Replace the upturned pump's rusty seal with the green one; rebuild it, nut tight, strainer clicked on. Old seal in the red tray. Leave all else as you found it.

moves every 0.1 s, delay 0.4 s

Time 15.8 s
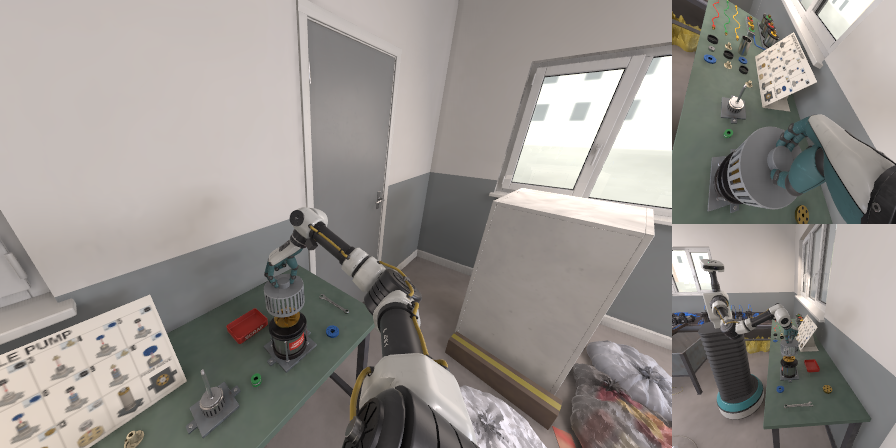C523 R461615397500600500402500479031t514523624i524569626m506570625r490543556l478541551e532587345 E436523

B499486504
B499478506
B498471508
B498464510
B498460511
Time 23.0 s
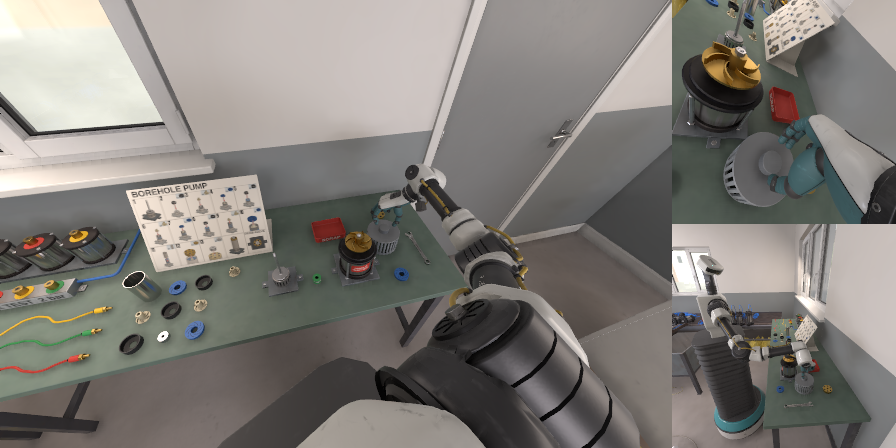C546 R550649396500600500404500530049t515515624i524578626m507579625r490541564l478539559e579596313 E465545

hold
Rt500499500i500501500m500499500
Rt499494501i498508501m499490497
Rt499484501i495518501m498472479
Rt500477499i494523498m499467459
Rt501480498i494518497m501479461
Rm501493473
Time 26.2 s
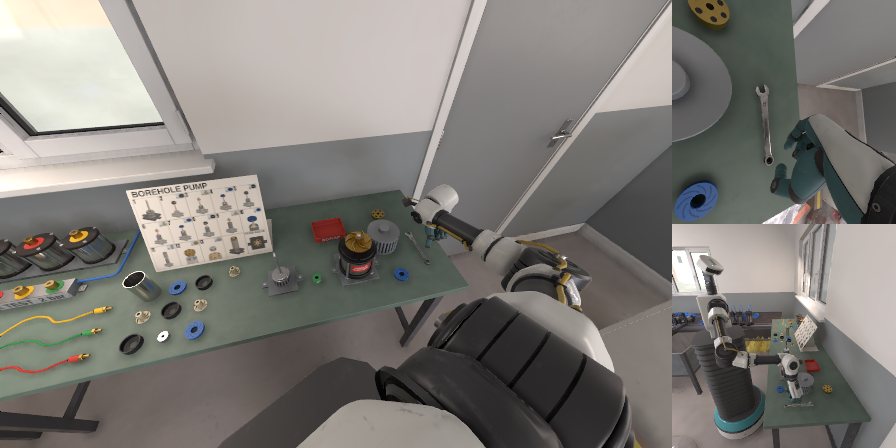C546 R590664375493591458559537572012t517527607i518565607m507544574r490540566l479539559e595592299 E465545

R526508481514531488500
R524507482514528488500
R520505484513524490500
R516503486511519492500
R511501490508513494500
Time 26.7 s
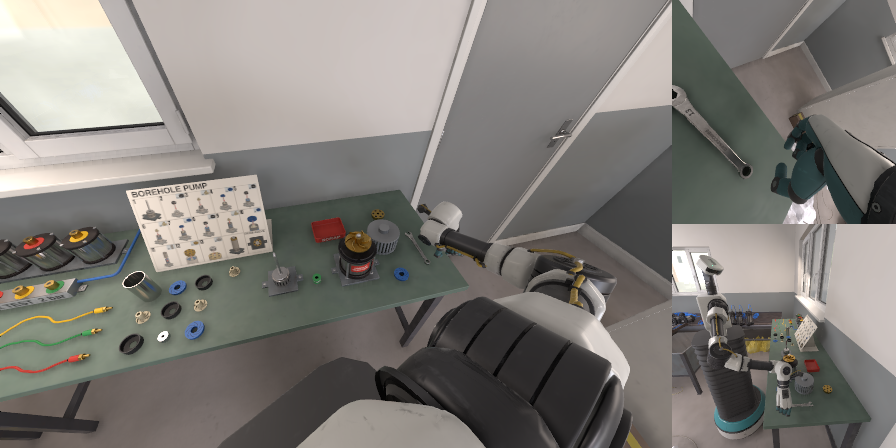C546 R602669369493598479592515536012t517528607i517566608m507544574r490540566l479539559e599590294 E465545

R507500494505508496500
R503499497503504498500
R500498498501502499500
R499498499
hold
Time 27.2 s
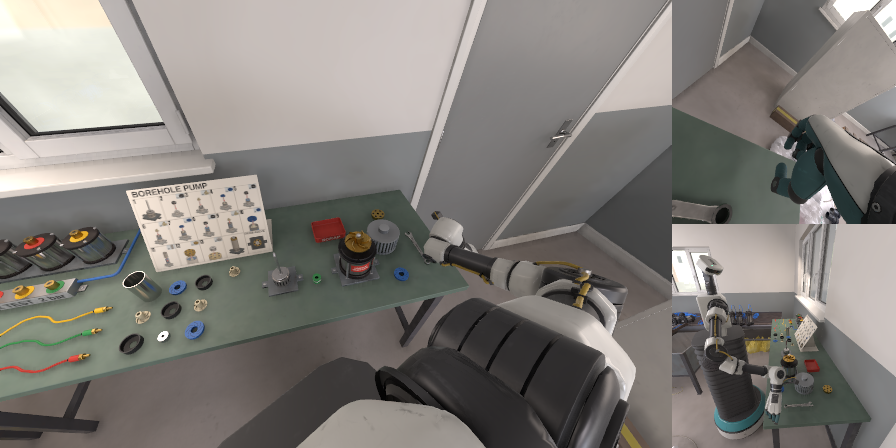C546 R611672363504600499600496504012t517528607i517566608m507544574r490540566l479539559e600591289 E465545

hold
B500499505
B500495518
B500490537
B500486552
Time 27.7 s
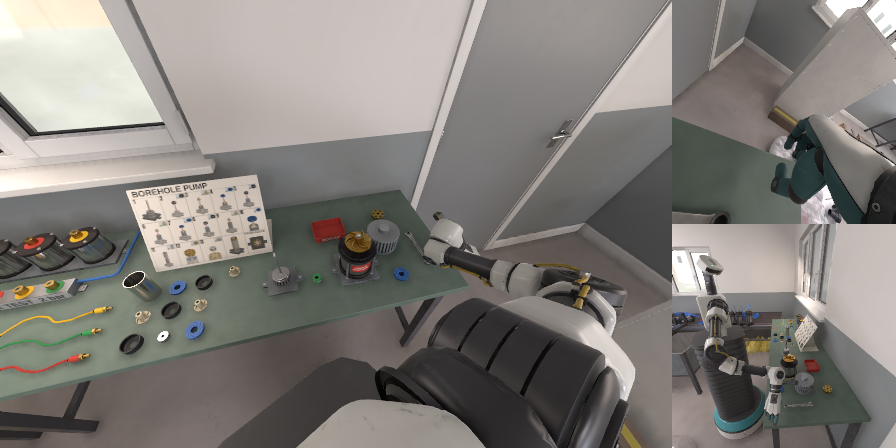C546 R612672363505600500600495501012t517528607i517566608m507544574r490540566l479539559e600592289 E465545

B500484558
B500485557
B500488547
B500492531
hold
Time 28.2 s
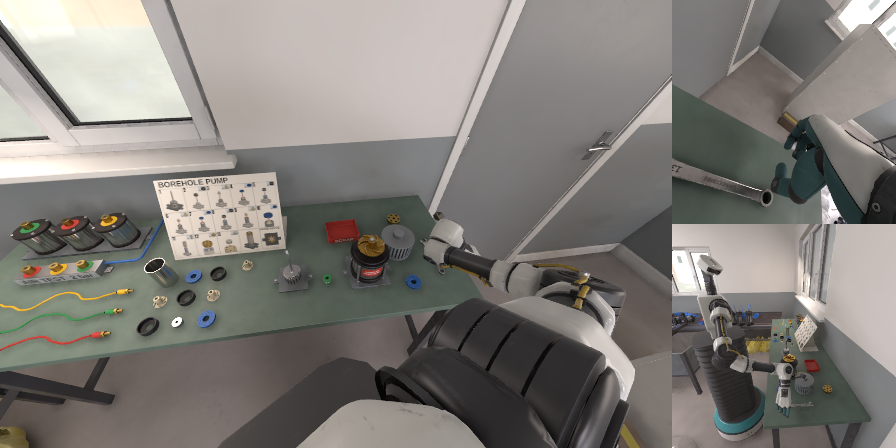C546 R612672363505600500600495501012t517528607i517566608m507544574r490540566l479539559e601592287 E465545

hold
hold
hold
hold
hold
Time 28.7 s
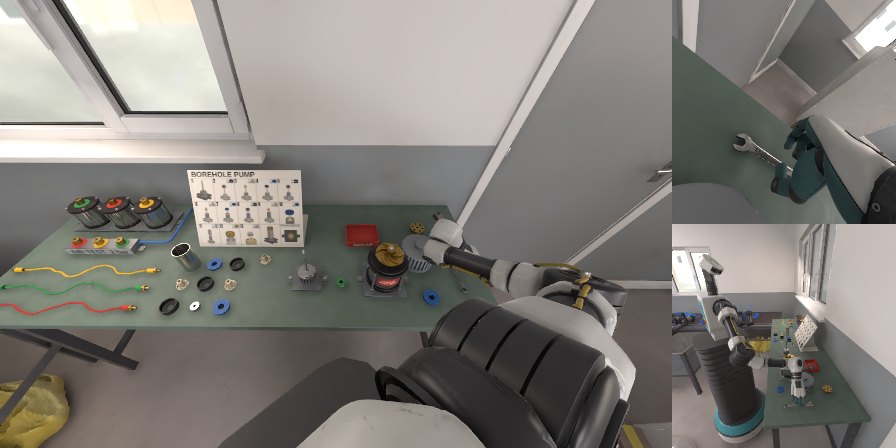C546 R612672362505600500600495501012t517528607i517566608m507544574r490540566l479539559e600591288 E465545

hold
hold
hold
R500507500
R500516501
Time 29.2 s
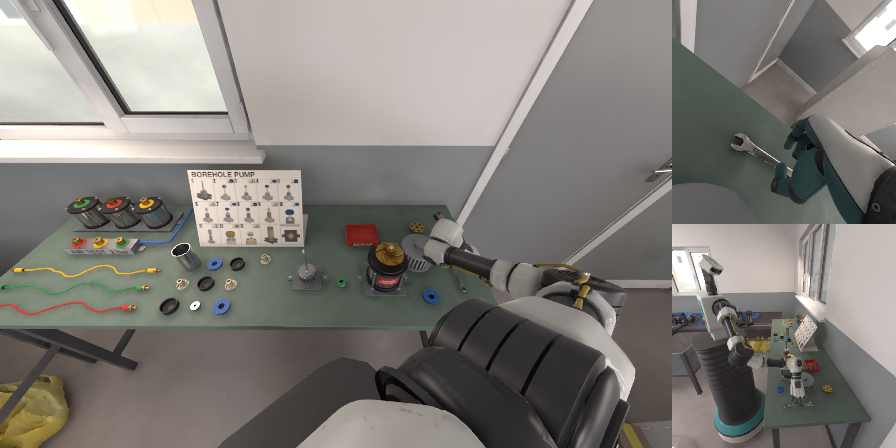C546 R612672363505600500600495501012t517528607i517566608m507544574r490540566l479539559e600592289 E465545

R500521501
R499518501
R499512500
R499506500
hold
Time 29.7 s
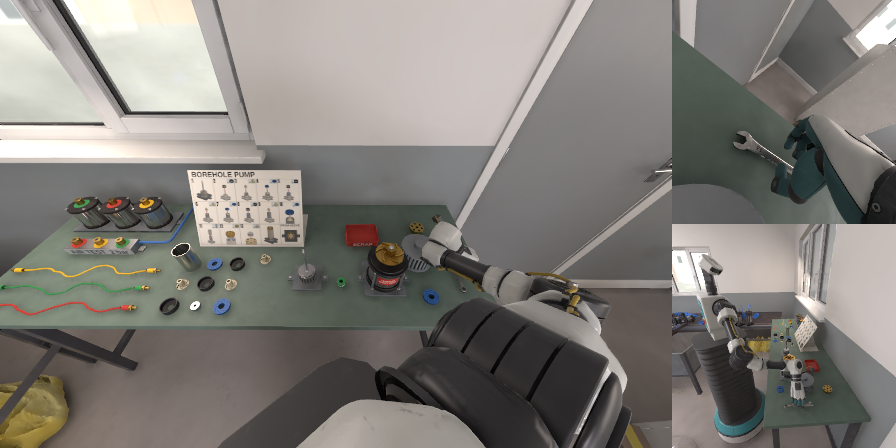C546 R612677363505600500600495501012t517528607i517566608m507544574r490540566l479539559e597598287 E465545

hold
Rt501500500
Rt501504500i501495500
R499499499
Rt500504500i500495500
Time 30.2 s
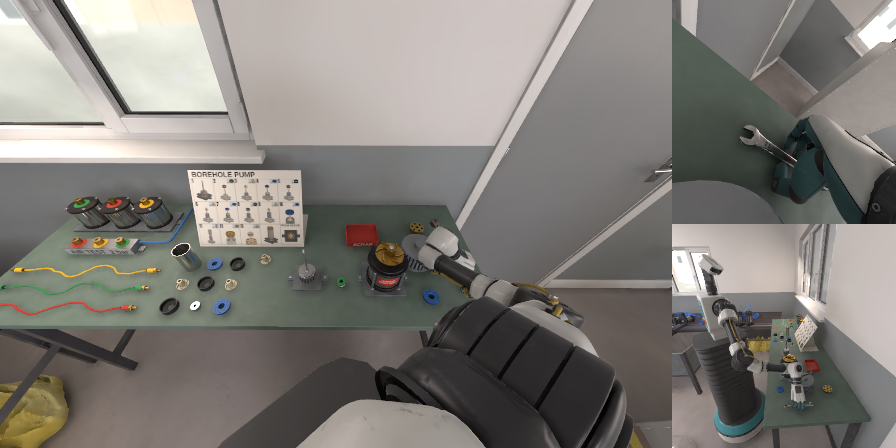C546 R613682363505600500600495501012t517528607i517566608m507544574r490540566l479539559e592605286 E465545

Ri500495500
Rt500502500i501495500
Rt500502500i501495500
Rt500499499i500499499r500500499
Rt500502499i500498498m500500498r500500498l500500499
Rt500503498m500500497r500500497l500500497
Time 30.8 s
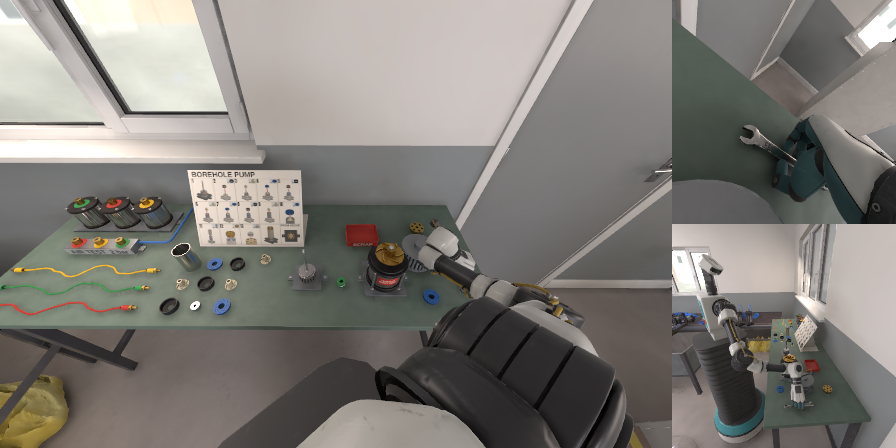C546 R612682363505600500600495501004t518533606i518560608m507544574r490540566l479539559e592605286 E465545

Ri501496499m500500497r500500497
Rm500500497r500500497l501500497
Rm500500497r500500497
Ri500496498m500500497r500500497l500501498
Rm500500497r500500497l500500498
hold
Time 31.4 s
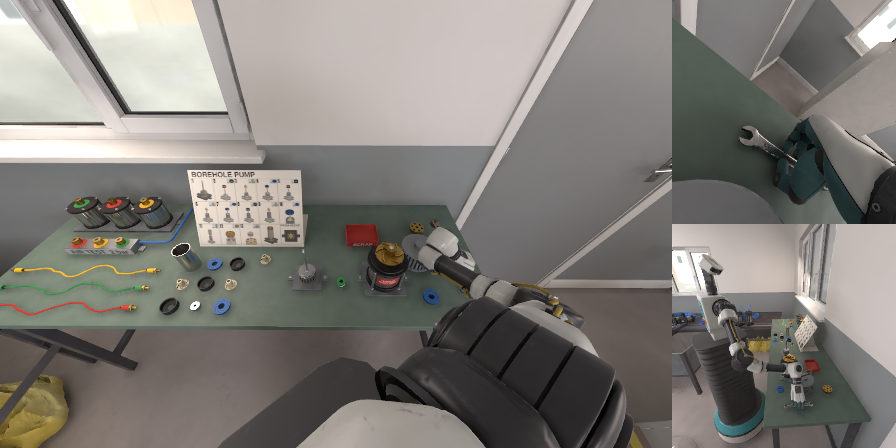C546 R612682363505600500600495501002t518534605i519558608m507544571r490540563l479540557e592605286 E465545

Rm500500497r500501498l500501498
R500495500
R500491500
R500487500m500501499r499501499
R499484500
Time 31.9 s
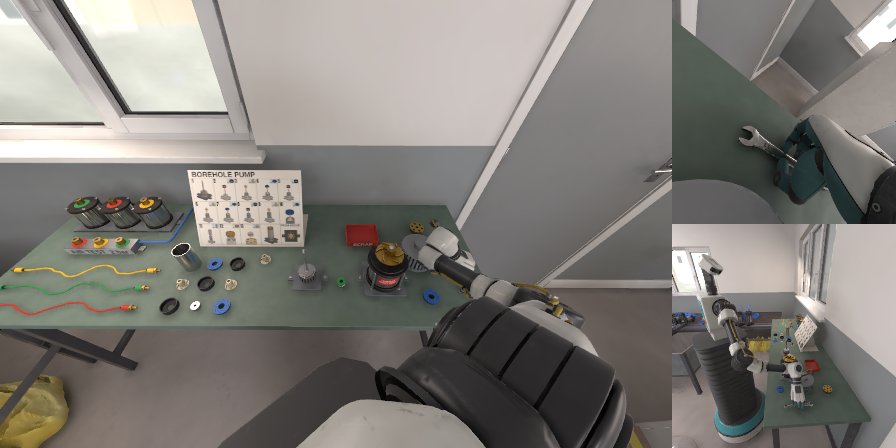C546 R612682363505600500600495501002t518534606i518558608m507544566r490540559l479540553e592605286 E465545

R496477501500501498500
R494471502501502497500
R488471502500503498500
R483477501500503501500
R484485500499502502500
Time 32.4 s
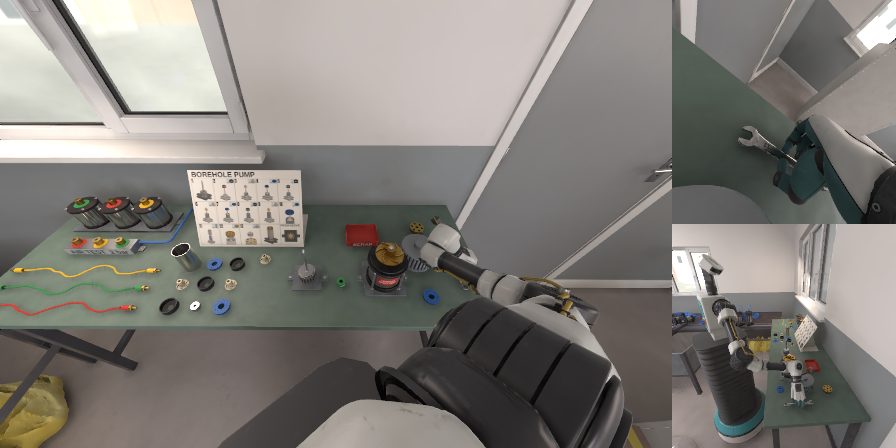C546 R612677363505600500600495501002t518534606i518557608m507545564r490541558l478541552e595601287 E465545

R489491499499502502500
hold
R498497499
hold
hold
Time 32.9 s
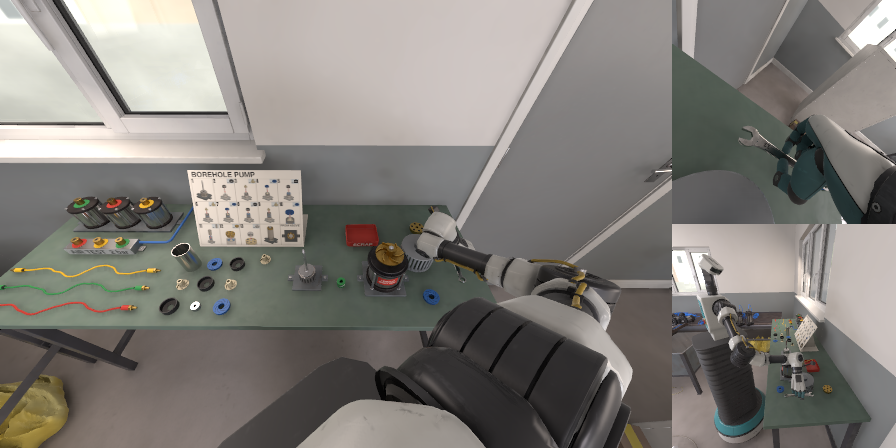C546 R607667364506600500600494497002t518534606i518557608m507545564r490541558l478541552e600592290 E465545

hold
hold
hold
R499497500
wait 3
R498498500
R497498501500499500500 B500500499
R495498502 B500500497
R494498504500499500500 B499500495
R492498505500499500500 B499501493
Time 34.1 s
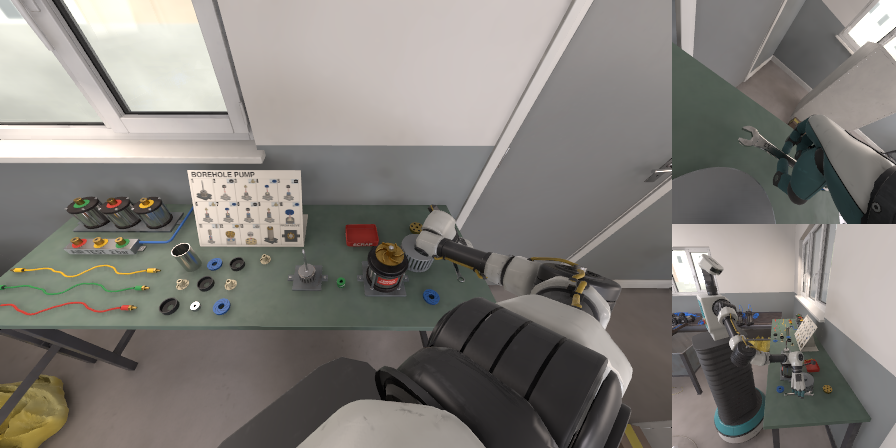C546 R606666364505600500600495496002t518534606i518557608m507545564r490541558l478541552e599591291 E465545

R491498506501498500500 B499501491
R489498507501498500500 B499501490
R487498510500497500500 B499500489
R485498511500497500500 B499500487
R484499512500497500500 B499501485
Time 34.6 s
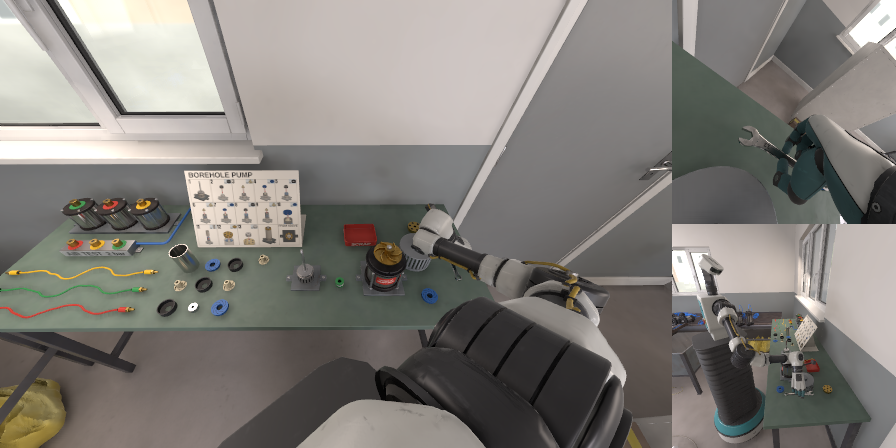C546 R603666366505600500600495498002t518534606i518557608m507545564r490541558l478541552e596597290 E465545

R482499512500497499500 B498501484
R480498513500496499500 B498501483
R479498514501496500500 B498501482
R478498515501496500500 B498501481
R476498515500496500500 B498501479
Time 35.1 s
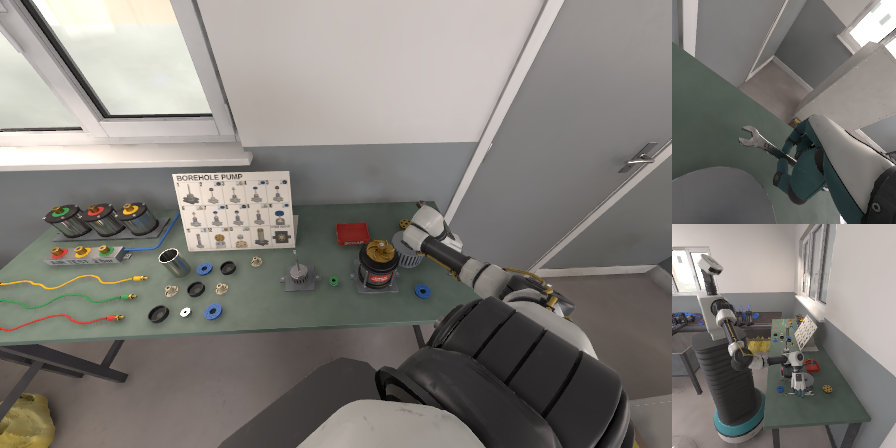C546 R598666371504600500600496502002t518534606i518557608m507545564r490541558l478541552e589605292 E465545

R475498515500495500500 B498501478
R474498515500495500500 B498502478
R472498516501495500500 B498502477
R471498516501495500500 B498501476
R470498515500495500500 B497501475
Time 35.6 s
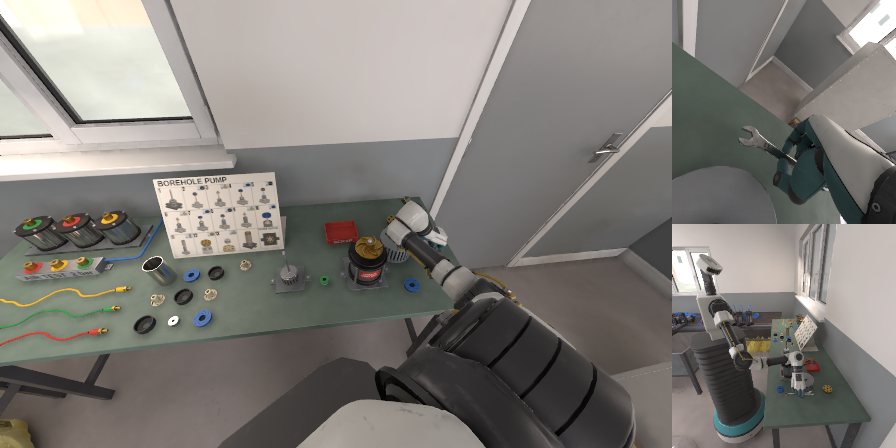C546 R587666379505600500599495509002t518534606i518557608m507545564r490541558l478541552e576614296 E465545

R471499515500495500500 B497501476
R470499515500495500500 B497502475
R469498514501495500500 B498502475
R468497513501495500500 B498501475
R468497513501495500500 B498501475
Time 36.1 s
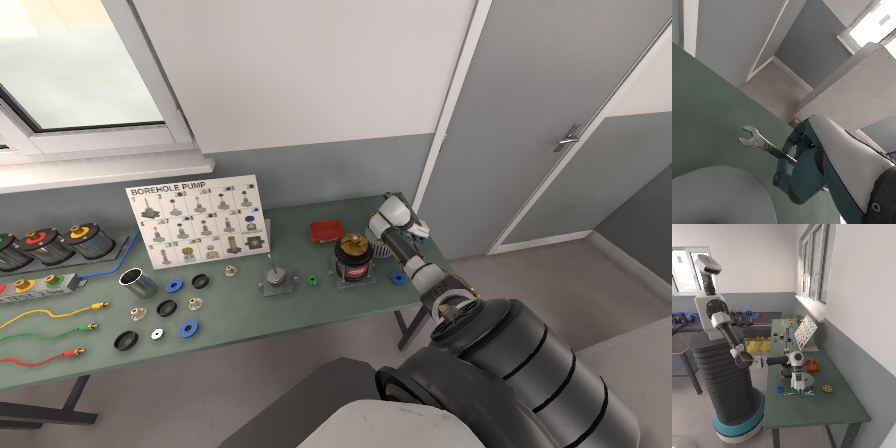C546 R574666387505600501598495518002t518534606i518557608m507545564r490541558l478541552e561619302 E465545

R469498513500494500500 B497501475
R470498511500494500500 B497502476
R470498510501495500500 B497501476
R470497509501496500500 B498501477
R470498509500495500500 B498501477
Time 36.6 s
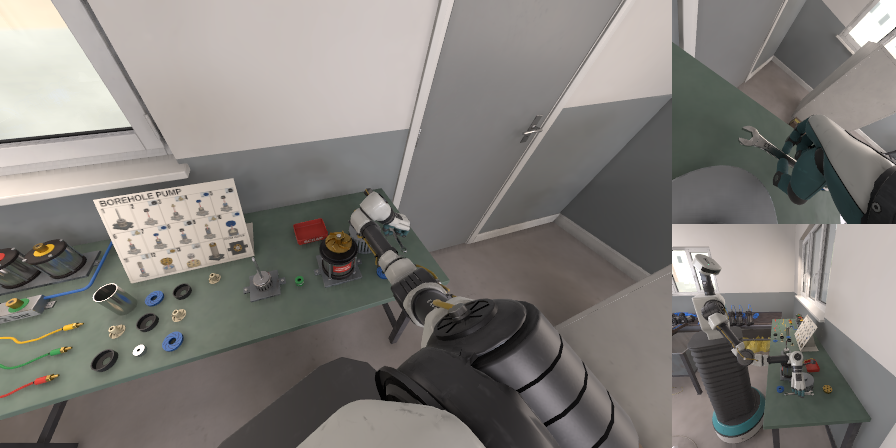C546 R559666395504600501596495526002t518534606i518557608m507545564r490541558l478541552e546619307 E465545

R471498509500495500500 B498502478
R473498507500496500500 B498502479
R474497506501496500500 B498501480
R475498505501496500500 B498501481
R477498505500496500500 B498501482
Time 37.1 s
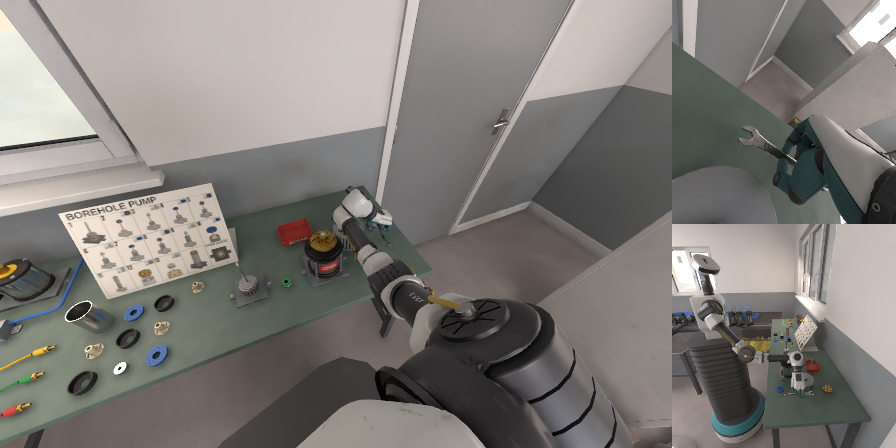C546 R542667402504600501593495536002t518534606i518557608m507545564r490541558l478541552e531616312 E465545

R478498505500496500500 B498501483
R479497504500497500500 B499501484
R481497503500497500500 B499501486
R483497502500497500500 B499501487
R485498501 B499500489
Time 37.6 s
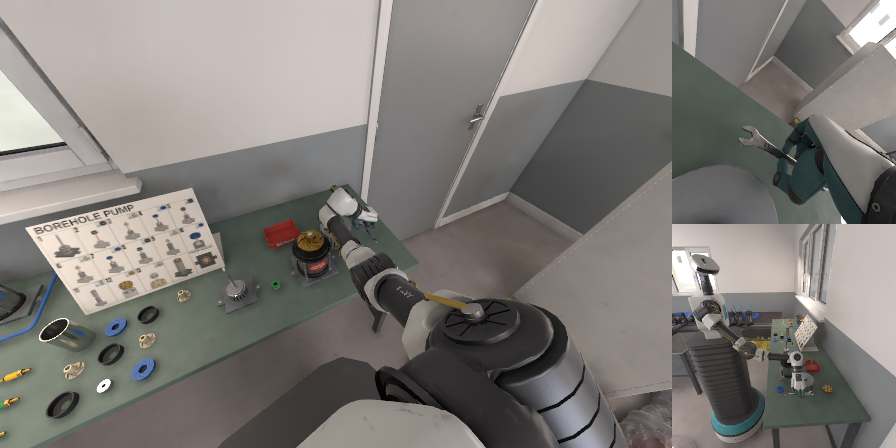C546 R530666406504600502590495542002t518534606i518557608m507545564r490541558l478541552e521612315 E465545

R489498500501498500500 B499500491
R490498501 B499500493
R492498500500499500500 B499501494
R493497500500499500500t500501499i501495497r500501500 B499500495
hold
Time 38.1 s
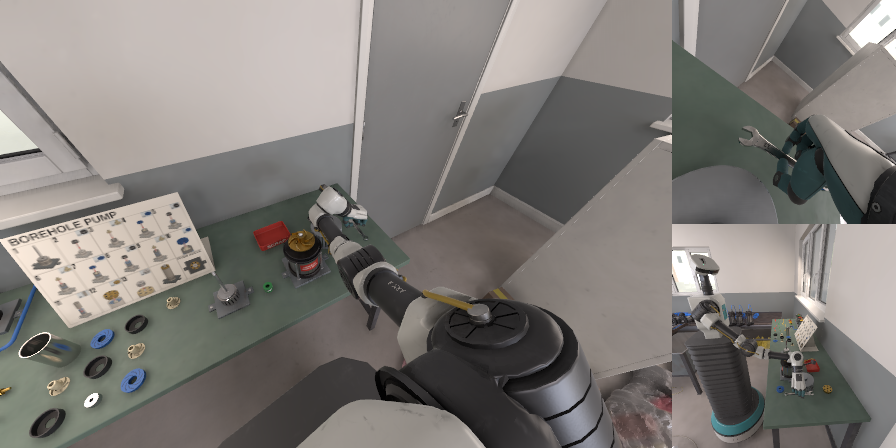C546 R522667408504600502588495546002t518534606i518557608m507545564r490541558l478541552e516609316 E465545

R499497498
hold
hold
R499496498
R495490496500503500500
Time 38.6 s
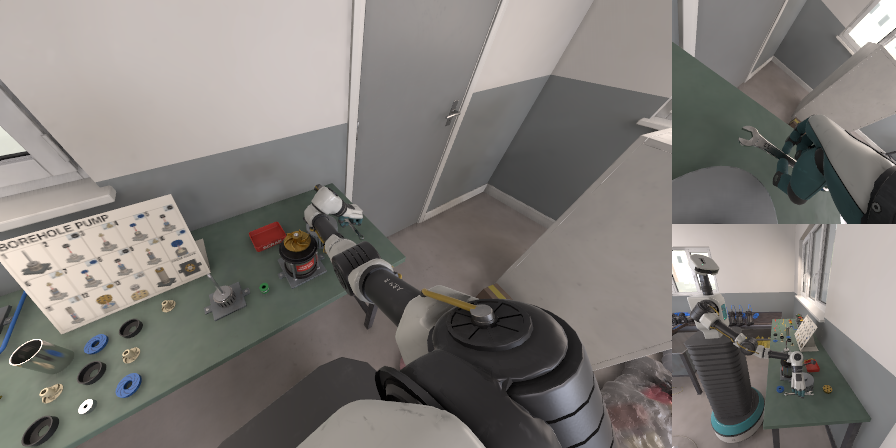C546 R518667409504600502587495548002t518534606i518557608m507545564r490542558l478541552e514607317 E465545

R489483493501505500500
R482473488502508499500
R477468482503509497500
R472471482501507498500
R471480484498504501500
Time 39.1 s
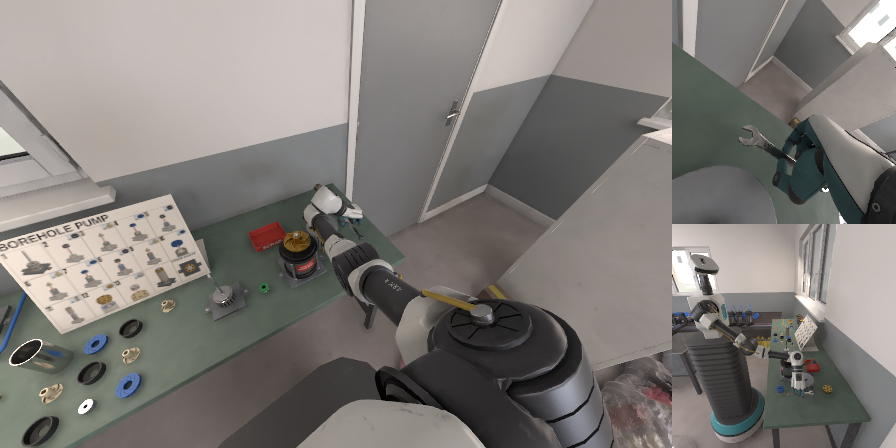C546 R518665408504600502588495547002t518534606i518557608m507545564r490542558l478541552e513607317 E465545

R474487490497502503500
R480493494498502502500
R488496496
R494497497500501500500
R498497498
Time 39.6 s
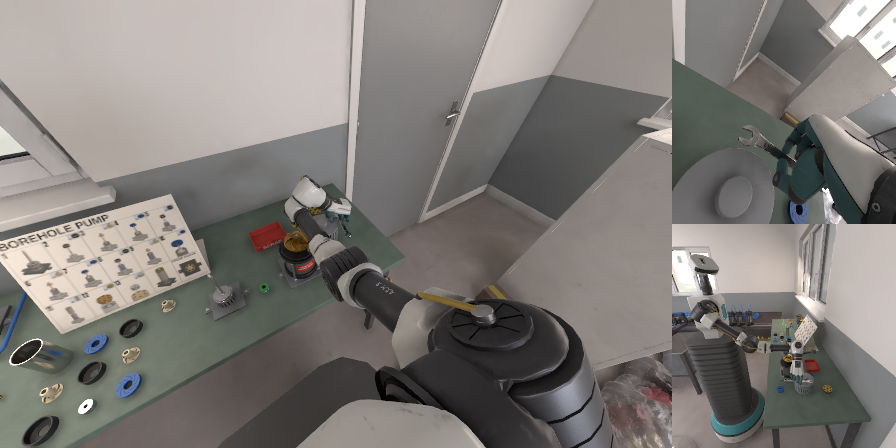C546 R506653402506600503593493536002t518534606i518557608m507545564r490542558l478541552e506607314 E465545

hold
hold
hold
hold
R500498498
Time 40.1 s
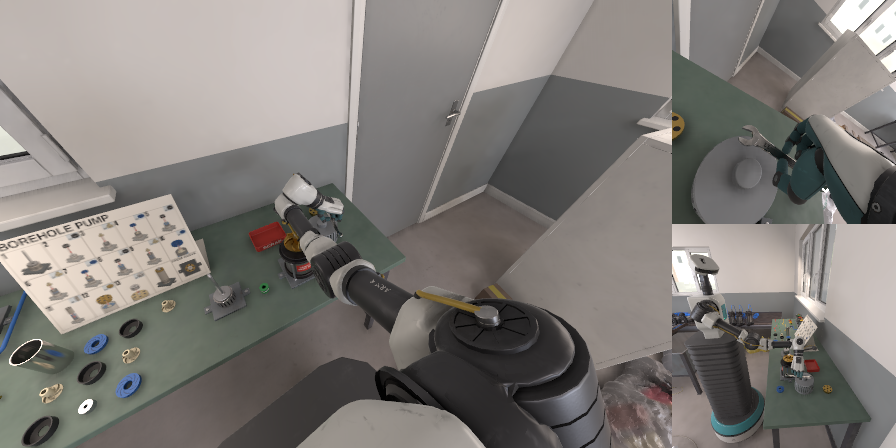C546 R500652400504600502594495534002t518534606i518557608m507545564r490542558l478541552e502604315 E465545

R501498497
hold
hold
R500498499
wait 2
R500505499
R501514500500501500500
R501519500
R500518500
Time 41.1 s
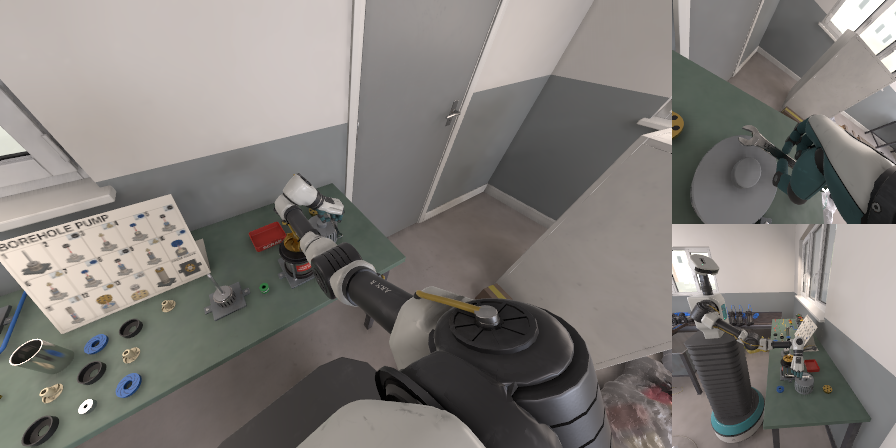C546 R500652400504600501594495534002t518534606i518557608m507545564r490542558l478541552e502605314 E465545

R500515499
R499510498
R500505498
R500502498
hold
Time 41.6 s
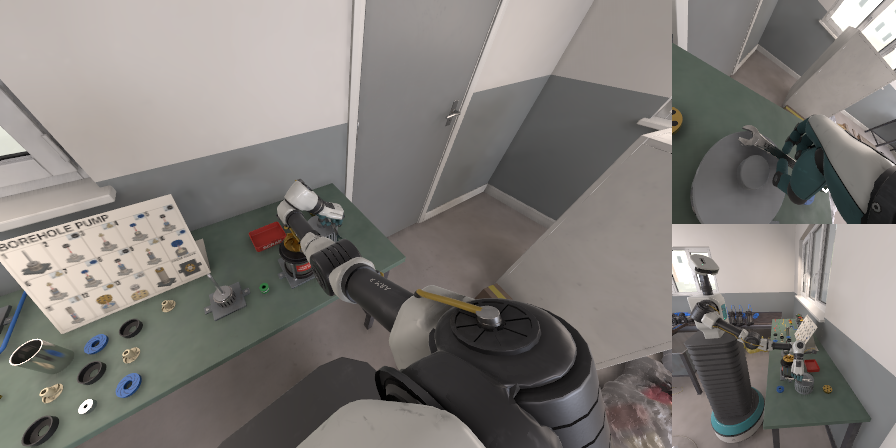C546 R500660401505600501594495534002t518534606i518557608m507545564r490542558l478541552e502603316 E465545

Ri501497499
Rt500501500i500499500
Rt500499500i500501500
Rt500496501i499503500
Rt500494500i499505499
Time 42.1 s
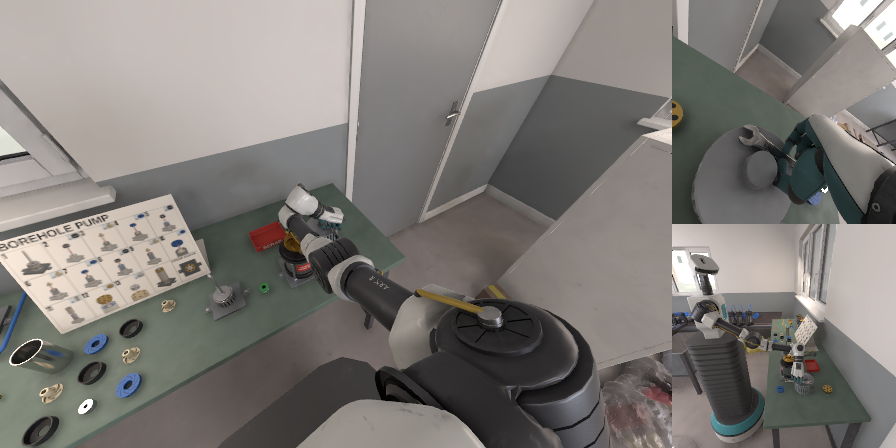C546 R500663401504600501594495534002t518534606i518557608m507545564r490542558l478541552e501602316 E465545

Ri499507500m500499504r500498503l500498502
Rt499496500m500499507r501497504l501498503
Rt500499500m500499507r500499506l501498503
Rm499500506l500500505
Rr500501503l500500503
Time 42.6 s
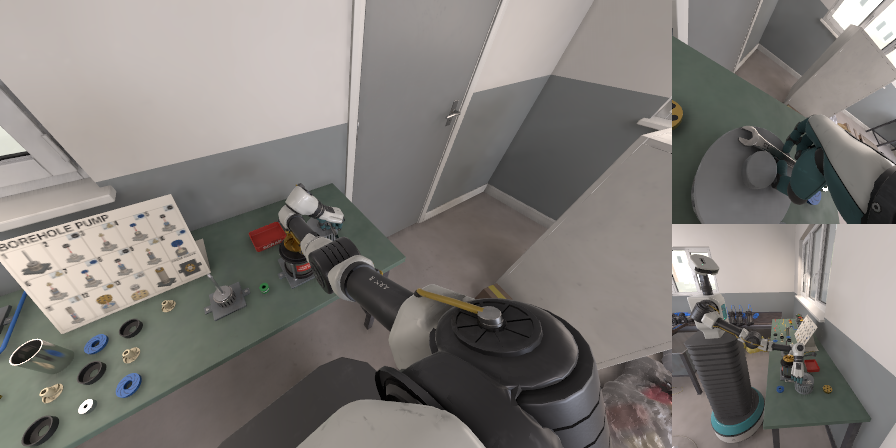C546 R500663401504600501594495534009t518529606i518561607m507545564r490542558l478541552e501602316 E465545

Rt499500500r500500502l500500503
Rm500500501r500500502
hold
hold
R500491498
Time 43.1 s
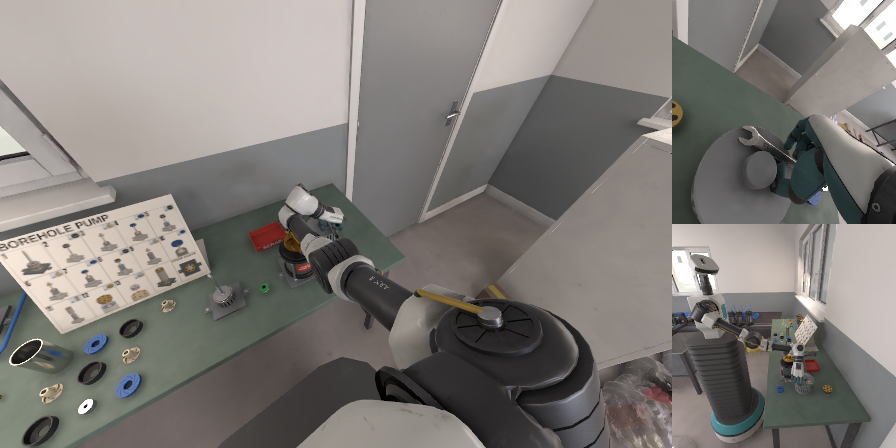C546 R500663401504600501594495534012t517527606i517566608m506543574r490540565l479539559e501602316 E465545

R500484498
R500478499t501501500
R500476499
R500479499
R500484498
R500490498
R500493499
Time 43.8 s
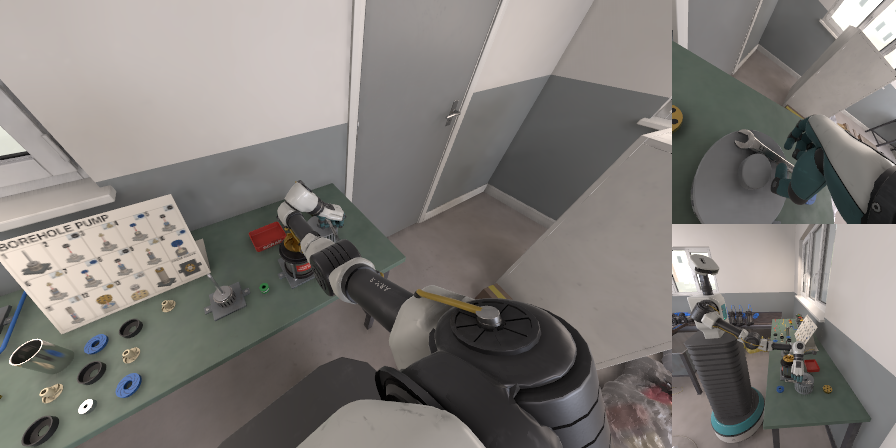C546 R500659400504600501594495534012t517527606i517566608m506543574r490540566l478539559e502603315 E465545

hold
hold
hold
Rt500499501i500501502m500500501
Rt500493509i499509511m500501512
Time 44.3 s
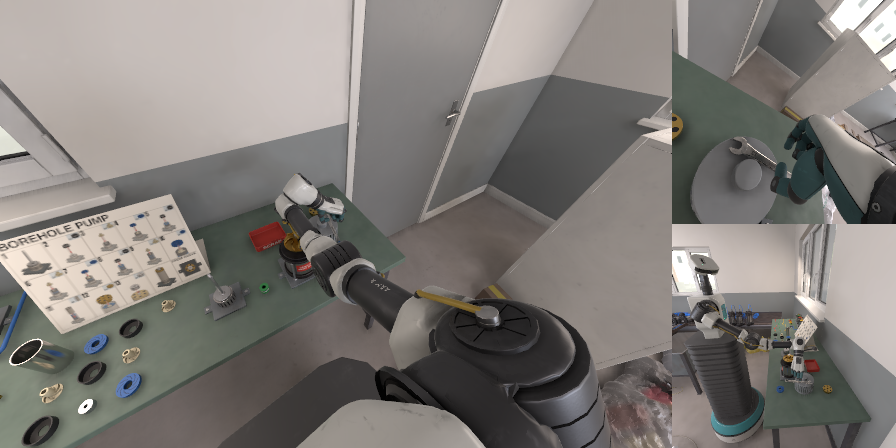C546 R500652401504600501594495534011t518528606i517566608m506543574r490540566l478539559e502604315 E465545

Rt501479517i501523517m499510532
Rt500468516i505534513m499538547
Rt498469507i505528504m501561536
Rt497482500i505514499
Rt498491498i503504499m501528502
Rm500508499
hold
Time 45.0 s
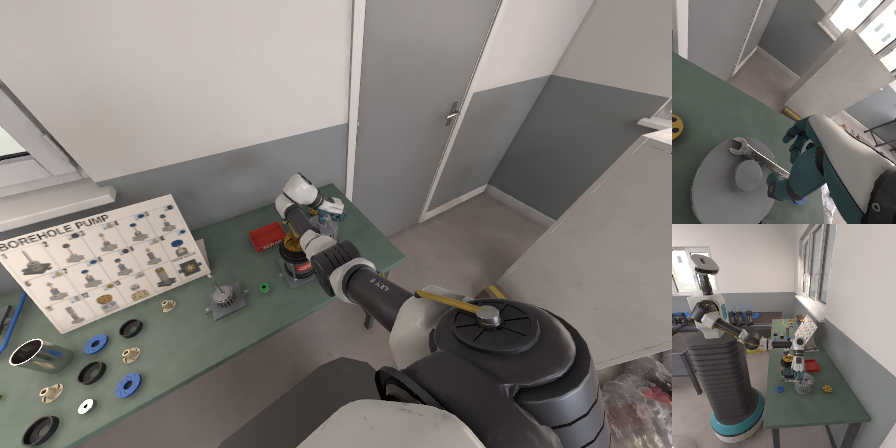C546 R500652401504600501594495534050t518508624i518591626m505555609r490540566l478539559e502604315 E465545

R502497498499501503500t500513501i500488501m500489500
R506494499497502509500m500488500
R510492500494504517500t499514501i500488500m500488500
R513492499491504526500t499512500i500490500m500488500
R515494499490503531500t500513500i500489500m500488500
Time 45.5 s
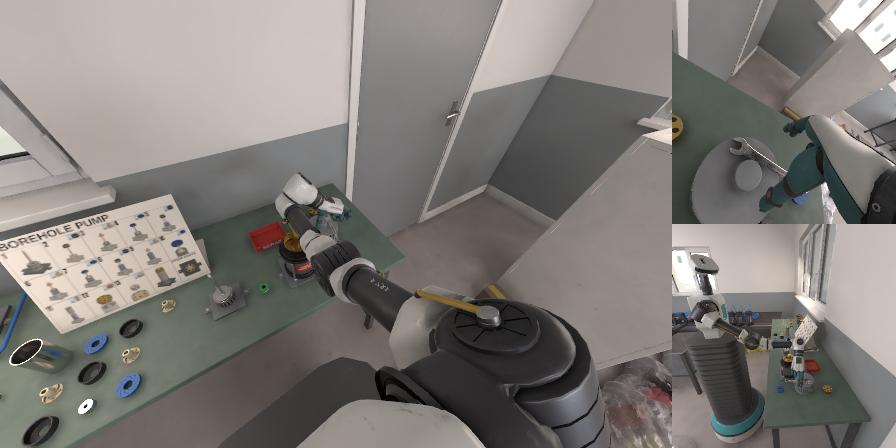C546 R500652401504600501594495534096t516488623i524605624m506606625r490540566l478539559e502604315 E465545

R516499498490503534500t500512500i500489500m500488500
R515504495491503535500t500511500i500490500m500488500
R515506492491503534500t500510500i500488500m500488500
R515507489491503534500t500509500i500487500m500488500
R514507487491504534500t500509500i500494500m500495500
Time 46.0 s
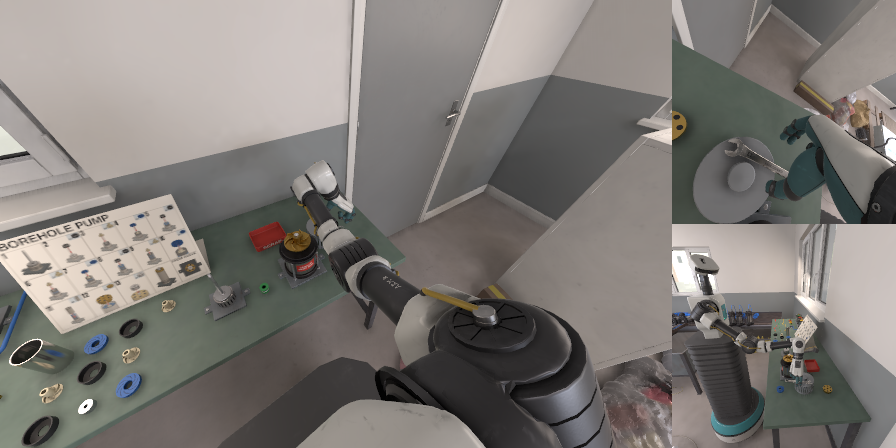C546 R505650400465593490590536526058t515511625i523583626m506584625r490540566l478539559e519606320 E465545

R514507484492504534500t500503500i500495500m500495500
R513506481492505533500t500504500m500497500
R511505480493505529500t500503499i500496499m500497499r500500499
R509503482494505524500t500502500i500499500m500499500r500499500
R507501486496505518500r500499500
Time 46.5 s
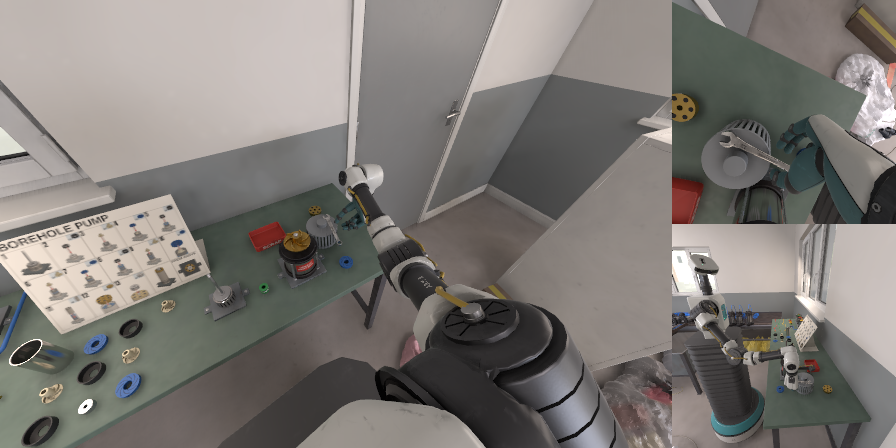C546 R509653396422561483559580515029t515525625i523568626m506569625r490540566l478539559e542609319 E465545

R505500491498504511500i500501500r500500501
R503500494499502506500r500501500
R501499497
hold
hold
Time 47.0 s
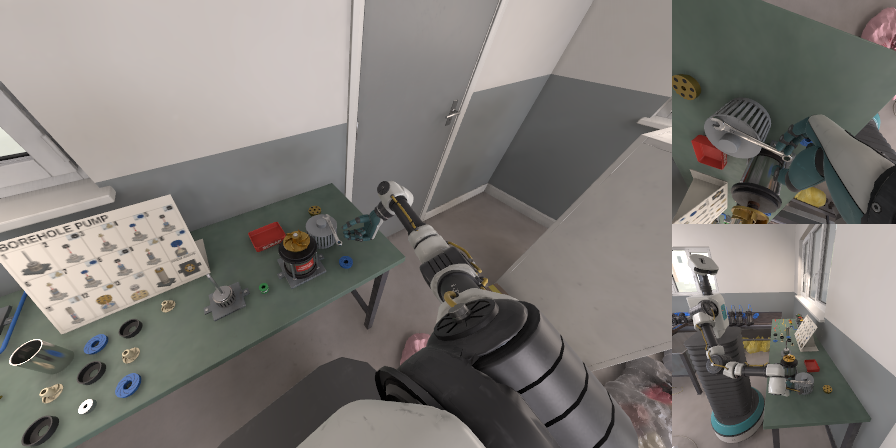C546 R513654388403517485517598502022t515528624i524565626m506566625r490540566l478539559e564608312 E465545

R498508500500499500500
R495517500
R490519499500498500500
R485514498
R482507497
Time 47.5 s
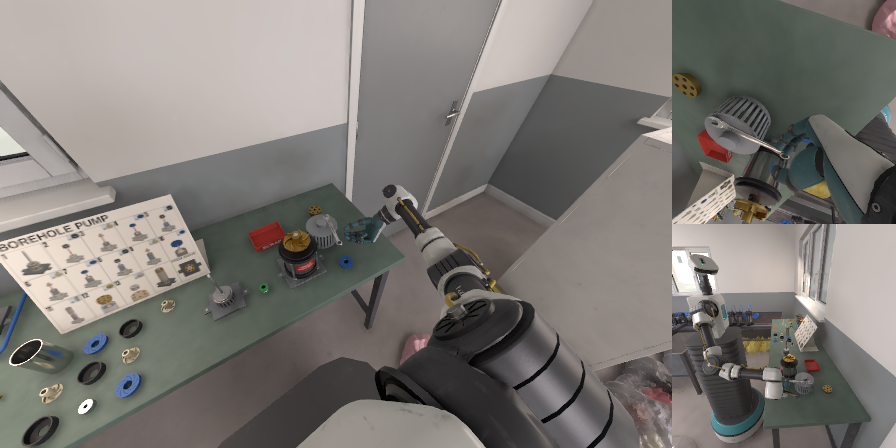C546 R514654387402512487512599501022t515528625i523565625m506566626r490540566l479539559e566608311 E465545

R483501496
R488498496
R494498497
hold
hold
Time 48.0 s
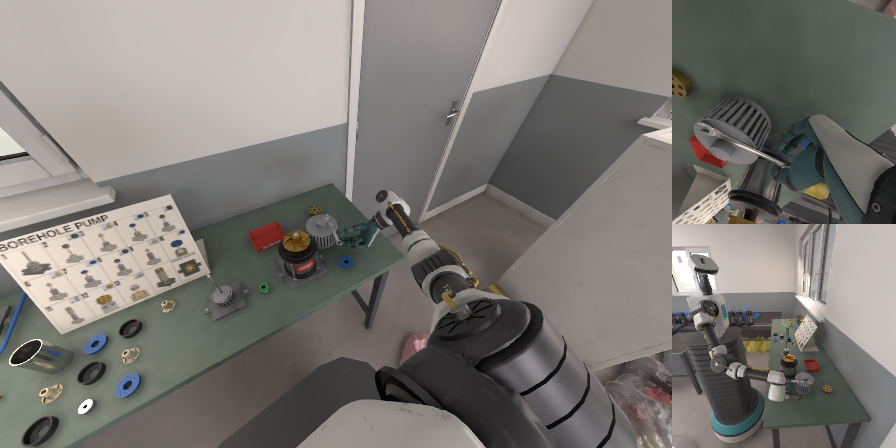C546 R509662387402512485512599501022t515528625i523565625m506566625r490540566l479539559e558610313 E465545

Rt500506500i500495500m500495500
hold
Rt500506500i500495500m500494500
Rt500505500i500495500m500494500
Rt500505500i500495500m500494500
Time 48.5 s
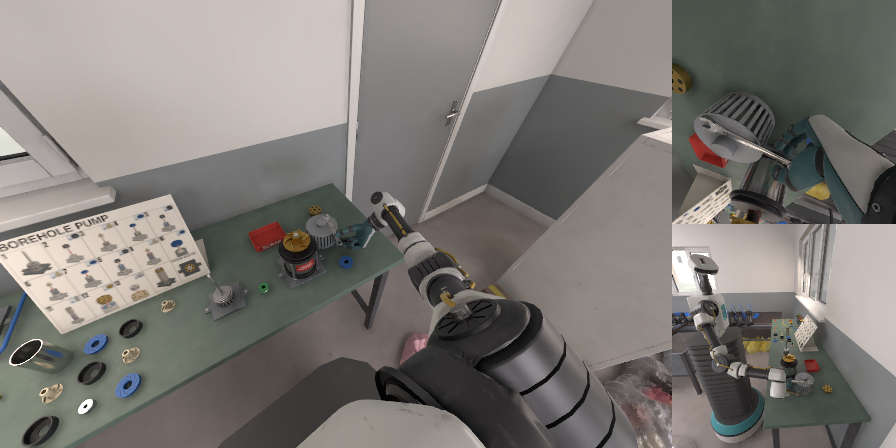C546 R505662387402512485512599502022t515528625i523565625m506566626r490540566l479539559e557611313 E465545

Rt500505500i500495500m500494500
Rt500505500i500494500m500494500
Rt500501500i500494500m500499500
Rt502524490i498489495m499489493r500500499l500500499
Rt506544473i495480489m498479486r500500497l501500497
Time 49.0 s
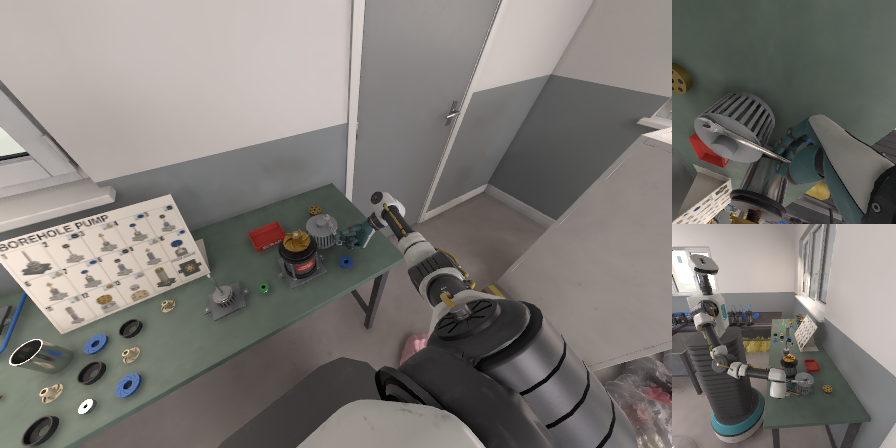C546 R505662387402512485512599502003t515538625i524556626m506556626r490540566l479539559e557611313 E465545

Rt510555456i492473482m497472480
Rt510552458r500500497l501501497
Rt511552458i493471482m497471479r500500497l501501497
hold
Rr500500497l500500498
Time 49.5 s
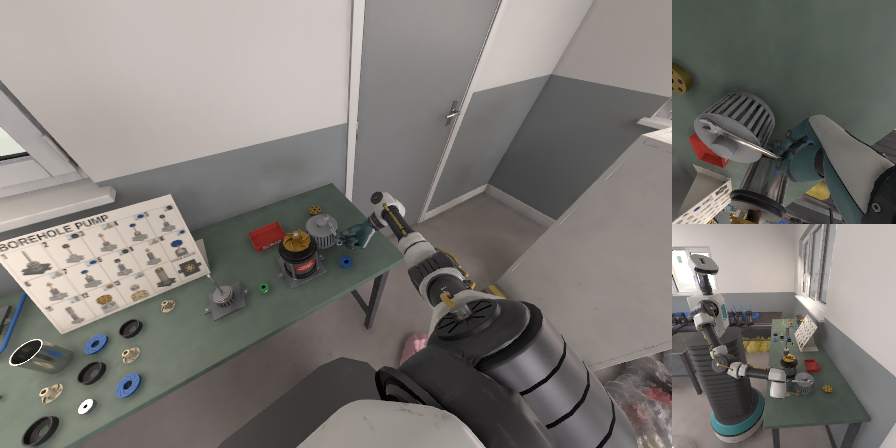C546 R505662387402512485512599502000t515541624i523554625m506554625r490540564l479539558e557611312 E465545

hold
R499498498r500501497l500500498
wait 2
Rt510551459r499501498l500501499
hold
R500497499
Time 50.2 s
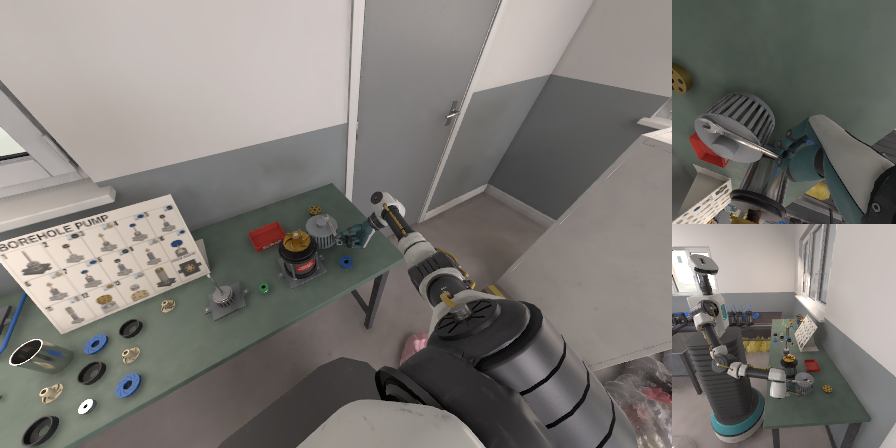C546 R505662387402512485512599502000t515542624i524554625m506554625r490541558l479540553e557612312 E465545

R500491499r500502499l500501499
R501483498501501498500
R501478494504504495500
R499476488506507493500
R488476476507508494500
R477475467507507497500
R473474460506503500500
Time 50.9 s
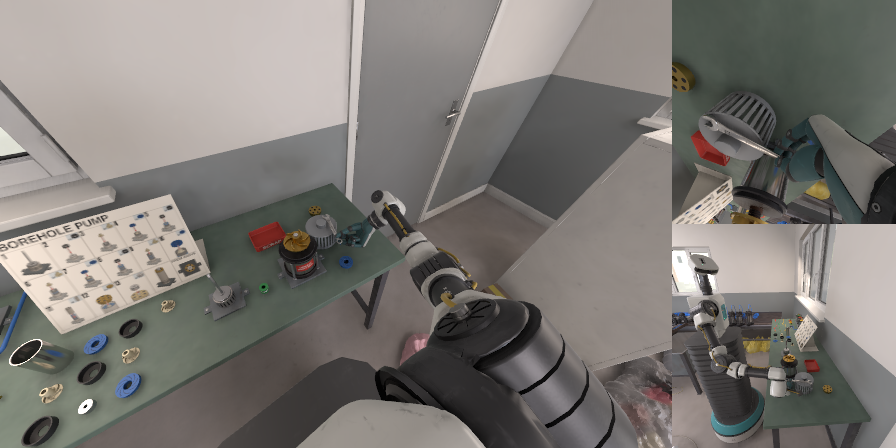C546 R505659387402513485513599502000t515542624i524554625m506554625r490543556l478542551e559611312 E465545

R475472456505500501500
R480473451502499501500
R485475447498498501500
R487479445496498501500
R487482444495498501500
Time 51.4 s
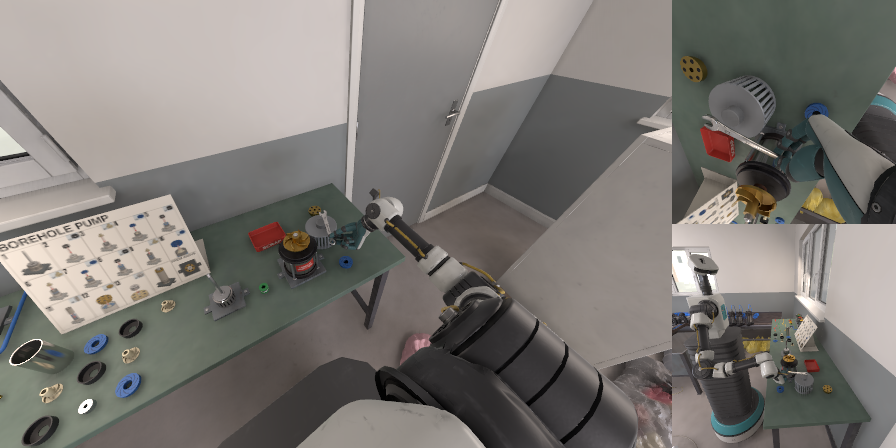C546 R498648376402522498522597510000t515542624i524554625m506554625r490543556l478542551e575613299 E465545

R486486446494498502500
R486488450494499503500
R486491460495499505500
R487493471496500506500
R490496483497500505500
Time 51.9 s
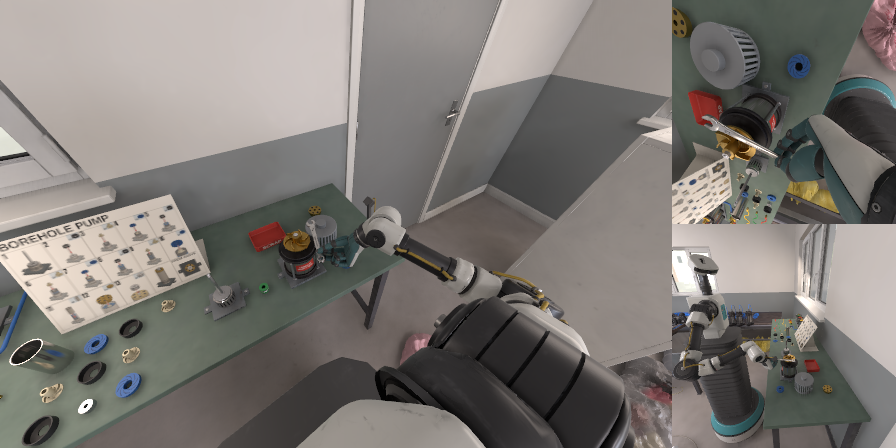C546 R489636347402521496520598508000t515542624i524554625m506554625r490543556l478542551e591605290 E465545

R493498491499500503500
R495498496
hold
hold
hold
